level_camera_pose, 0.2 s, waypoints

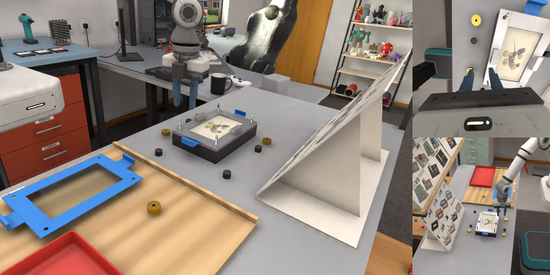R -42 275 700, -1 100 0, 93 1 -38, 34. Base. Camera 369, 3 47 88, 100 -6 0
R490569425499600500593501462034 B500500500

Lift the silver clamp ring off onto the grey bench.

R500570428500600500580500440034
